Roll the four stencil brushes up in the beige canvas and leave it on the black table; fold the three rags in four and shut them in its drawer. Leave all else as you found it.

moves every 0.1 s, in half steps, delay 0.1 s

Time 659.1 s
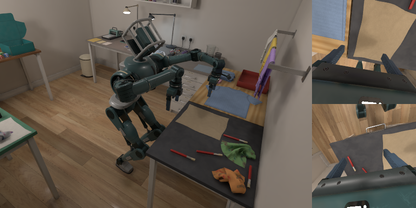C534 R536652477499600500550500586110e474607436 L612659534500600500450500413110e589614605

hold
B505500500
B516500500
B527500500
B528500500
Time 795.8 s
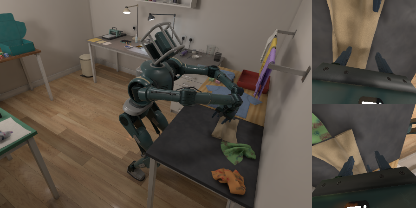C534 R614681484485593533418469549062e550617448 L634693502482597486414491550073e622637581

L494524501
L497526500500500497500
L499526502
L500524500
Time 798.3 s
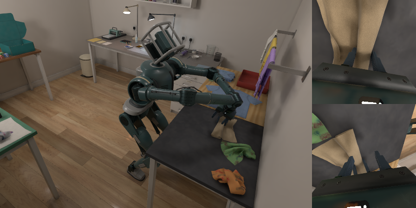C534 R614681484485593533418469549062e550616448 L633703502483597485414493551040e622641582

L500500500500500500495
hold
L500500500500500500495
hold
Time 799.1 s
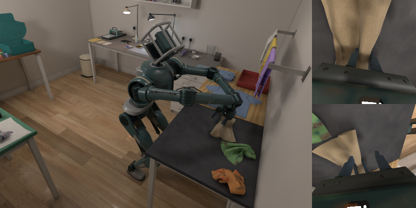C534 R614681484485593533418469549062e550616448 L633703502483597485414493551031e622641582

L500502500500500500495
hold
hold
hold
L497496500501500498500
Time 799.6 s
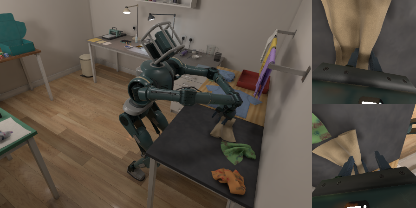C534 R614681484485593533418469549062e550616448 L633703502483597485414493551031e622641582

L496490502500500497500
L498486503498500496500
L499484502498500496500
hold
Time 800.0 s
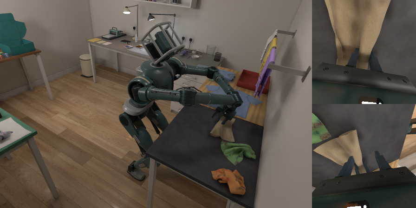C534 R614681484485593533418469549062e550616448 L632700503486598484414496551031e622640584

hold
hold
L500498500
hold
L500498500498500496500
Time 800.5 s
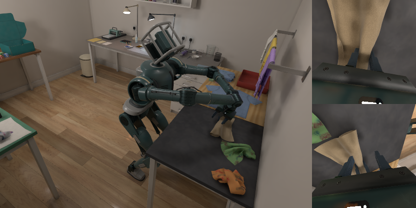C534 R614681484485593533418469549062e550616448 L632700503486598484414496551031e622640584

L499496502494500491500
L495492504491498486500
L492490504488498479500
L492490504486500478500
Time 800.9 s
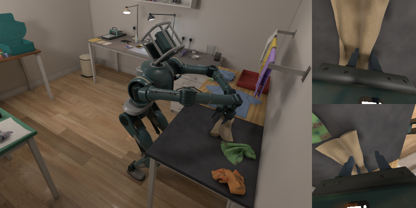C534 R614681484485593533418469549062e550616448 L631698503497598478414509550031e622639589

L492492504486500478500e499488536
L491494506486500478495e498490530
L491494506486500478500e497496528
L493498507486500478500e496496529
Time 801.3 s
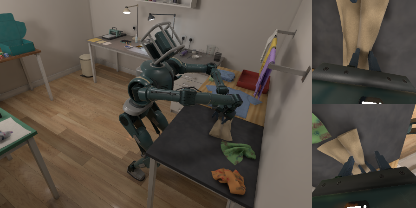C534 R614681484485593533418469549062e550617448 L630697504514594468417529548021e622637596

L492496504485500477495e497500525
L492496504488500476500
L491496506488500476495
L491498506486500478500
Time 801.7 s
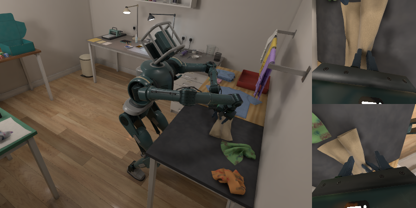C534 R614681484485593533418469549062e550616448 L627696506532585458425550544011e621638601

L492496504485500477497
L492496504485500477500
L491498506488500476497
L492498504488500476500
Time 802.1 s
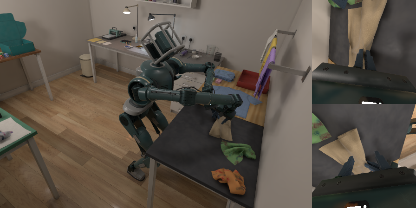C534 R614681484485593533418469549062e550616448 L626695506544575450434565538005e620641605

L492496504485500477500
L494496505485500477500
L494496505486500475500
L493496503486500475500
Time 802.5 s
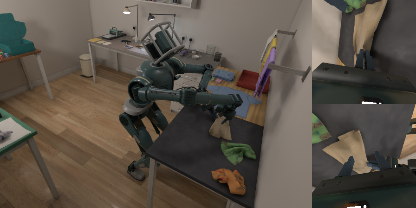C534 R614681484485593533418469549062e550616448 L624694508558558442449581530005e619647608

L496496502485500477500e496522499
L496496502486500478500
L496496502488500479500
L494498501490500483500
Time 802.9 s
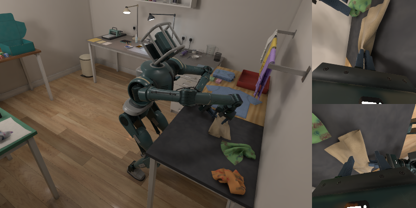C534 R614681484485593533418469549062e550617448 L623694508565543438462590522005e618652608

L496498502492500487500
L499500502496500492500
hold
L500500500
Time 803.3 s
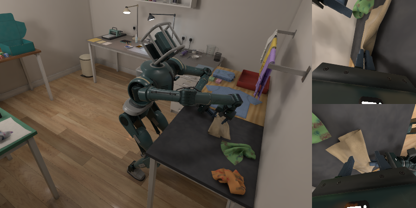C534 R614681484485593533418469549062e550617448 L622694508568537436468593519005e617654608

hold
hold
hold
hold
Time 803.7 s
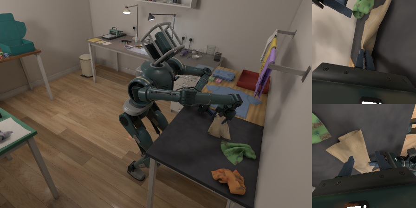C534 R614681484485593533418469549062e550617448 L622694508568537436468593519005e617654608

R500500497498500499500 L504500498503500507500
R499500492498500496500 L508498496508500513500
R497502488497500493500 L512498494513500519500
R495502486496498492500 L513498492516500526500
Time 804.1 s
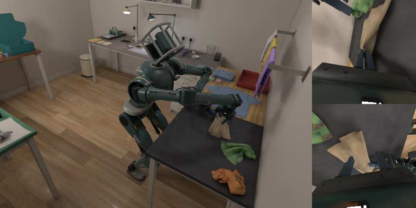C534 R614681483488594532417472549062e549616446 L624693507564546439460588524005e618651608

R496504485494498491500 L513498492516500529500
R498504486494500491500 L513498492516500526500
R499506484494500491500 L513498492516502526500e505462489
R499506484494500491522 L513500492516502526500e505462489
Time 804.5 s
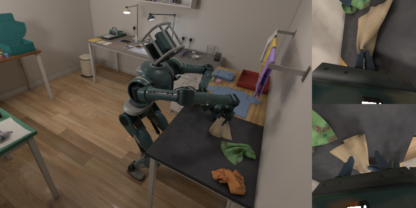C534 R613683479495596527415481549062e546613443 L628693505551567446441573535005e620643606

R498508486496500492500 L512502494517500527500
R499510487495500494500 L512502494517500527500
R501512488495500494500 L512502494517500527500
R501510488496500495500 L510502493515500528500
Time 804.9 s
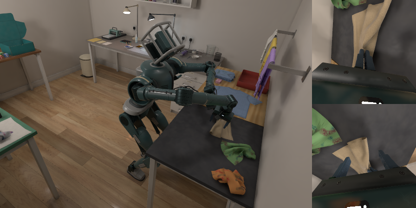C534 R613685476500597524414488550084e544612441 L630693504535582455427554542005e621637602

R500512490498500496500 L510502493515500528500
R501514491498500496500 L512502494516500526500
R501514491498500496500 L512502494517500527500
R500512493 L510504493516500526500
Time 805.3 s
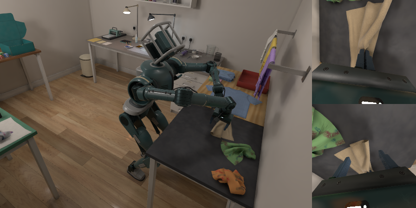C534 R613688474502597522414491550084e543613440 L633693502517592466418533548004e622635597

R502512494500500497500 L510506493514500525500
R504512495 L512508494514500522497
R501510496498500499500 L509508494510500517500
R501506496 L506506495506500512500
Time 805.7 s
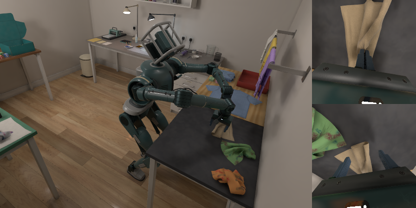C534 R613690473504598522414492550084e543614439 L635695501503596474415516550002e622635590

R501502498498500499500 L504504498504500505500
hold
hold
L500500500500500500505
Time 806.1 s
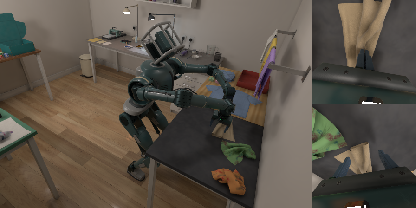C534 R614690473504598521414493550084e543614439 L635695501501597475415514550002e622636588

hold
hold
hold
hold
L502500501500500500516
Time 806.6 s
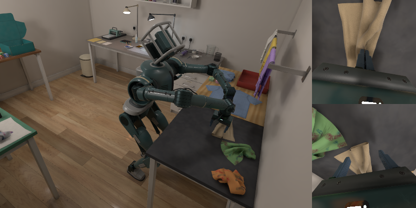C534 R614690473504598521414493550084e543614439 L635695501501597475415514550006e622636588

L502500501500500500528
L503498500
L503496500
L503488502
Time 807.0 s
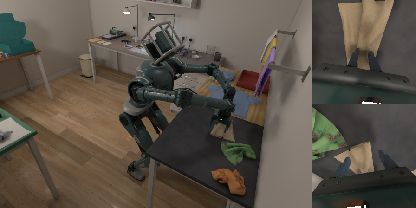C534 R614690473504598521414493550084e543614439 L636695501501597475415514550030e622636588

L507476507
L517462517e499478512
L531452529e497474525
L543454543e495478534
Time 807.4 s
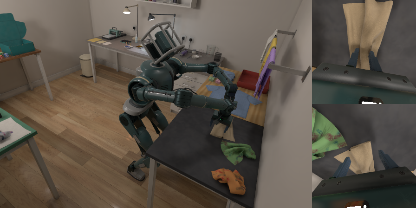C534 R614690473504598521414493550084e543614439 L641686506501597475415514550030e622632591

L552462555e496488536
L551476556
L544486552
L532496538
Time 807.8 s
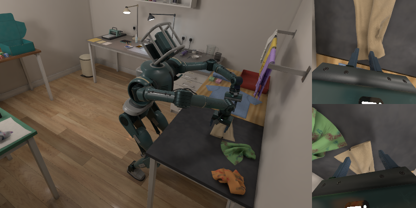C534 R614690473504598521414493550084e543614439 L651681517501597475414514550030e621631599

L518500523
L507500510
L502500504
hold
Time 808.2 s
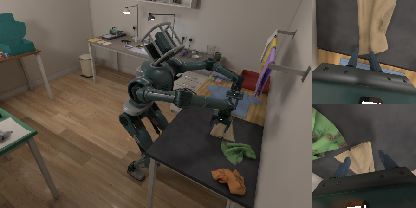C534 R614690473504598521414493550084e543614439 L653681520501597475415514550030e621631601

hold
R516496499495500496460 L501508496502498497470
R531492498489500492460 L503516492505498494500
R546492498484500488460 L504526488507498493500
R556494498481502486460 L505532486509498491500
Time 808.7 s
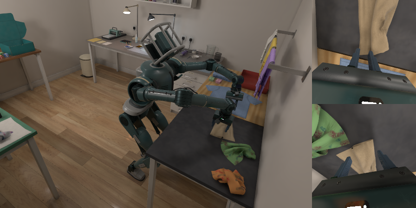C534 R618689473508598516414499550068e546613443 L653684519504597477414515549016e621631599

R560498499478502486460 L505534486508498489500
R560502499478502489460 L505534489508498489500
R556512501483502493460 L501534491508498489500
R550522502485502497463 L503534492508498489500e502500480
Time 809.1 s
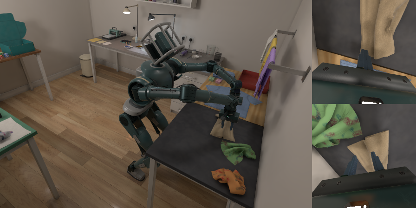C534 R631689473516599500415514550032e553615454 L654691516512598484415519549000e622633595

R544532504485502497500 L502534494506498492500
R535540503487502498500 L501534496505498496500
R523544499491502499500e520546524 L501534496
R510544497 L501528496501500498500
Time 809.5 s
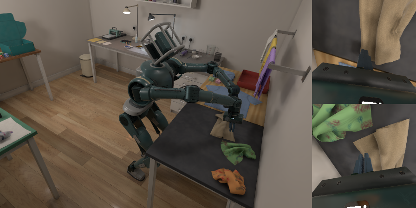C534 R640697473518598490416520550000e559624463 L654699515517598489415520549000e622635591

R502536497 L498522499501500498500
R501524498 L498516499
R500512500 L500508500501500498500
hold
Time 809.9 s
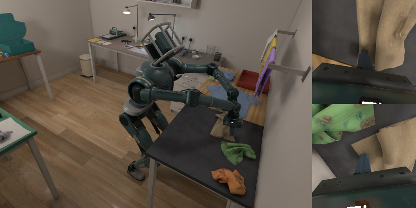C534 R640704473518598490416521550000e560628463 L654703514518598489416521549000e622636590

R500500500
L500500500
hold
R500502500 L500502500
R500504500
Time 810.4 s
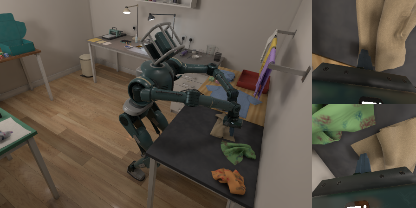C534 R640704473518598490416521550000e560628463 L654703514518598490416521549000e622636590

R500504500 L501504498
R500504500 L501504498
R502504501 L500504500
R503504500 L503504500
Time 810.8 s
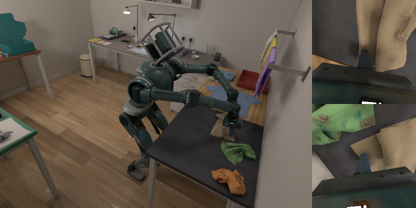C534 R641705473518598490416521550000e560629463 L654704514518598490416521549000e622637590

R502506497 L505504496
R502506497 L507504493
R504506495 L510504493
R504506495 L510504493
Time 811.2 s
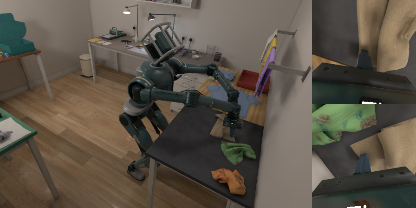C534 R641705472518598490416521550000e560629464 L656704513518598490416521549000e622637589

R504504495 L510502493
R504504495 L511502491
R504504495 L511502491
R504504495 L510502493
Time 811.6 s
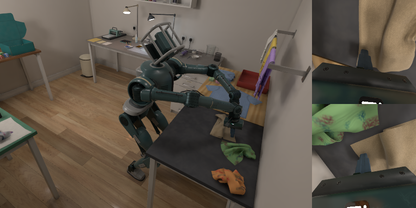C534 R642705471518598490416521550000e560630464 L658704511518598490416521549000e622637586

R504504495 L510502493
R504504495 L511502491
R504504495 L511502491
R504504495 L511502491
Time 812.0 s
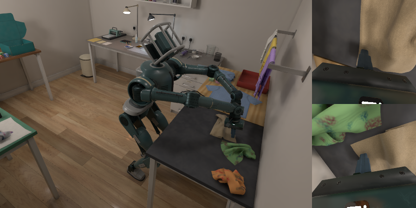C534 R643705470518598490416521550000e561631465 L660704510518598490416521549000e622638584

R504504495 L510502493
R504504495 L509502491
R504504495 L509502491
R504504495 L511502491
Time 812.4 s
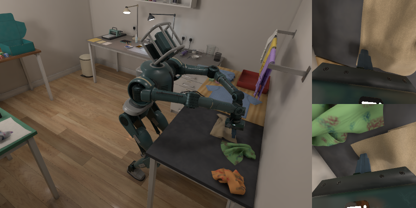C534 R643705469518598490416521550000e561632465 L662704508518598490416521549000e622638581

R502504494 L511502491
R502504494 L511502491
R504504495 L510502493
R504504495 L510502493
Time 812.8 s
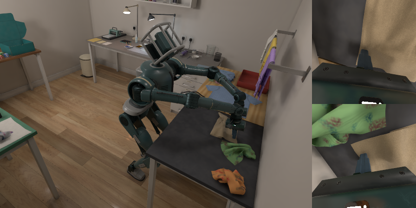C534 R644705468518598490416521550000e561633466 L664704506518598490416521550000e622639578

R504504495 L510502493
R504504495 L511502491
R504504495 L511502491
R504504495 L510502493
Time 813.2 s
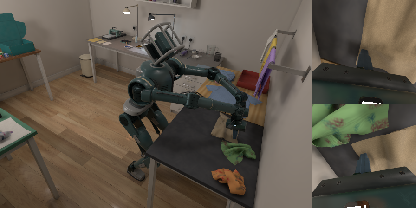C534 R645705467518598490416521550000e561634466 L667704504518598490416521549000e621639575

hold
hold
L501502498
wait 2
R504504498498498499500 L504502498498500499500
